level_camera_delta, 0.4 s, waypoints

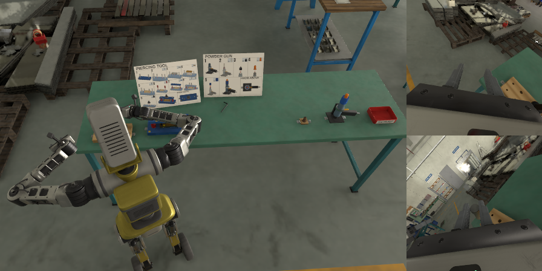R -537 1280 1197, -94 16 31, 34 48 80, 21. L -797 1272 944, -65 53 55, 64 0 76, 48. Base. Camera 1518, -1 79 61, 100 1 0

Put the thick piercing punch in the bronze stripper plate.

R619425562510537528479 L500500500 B500500500
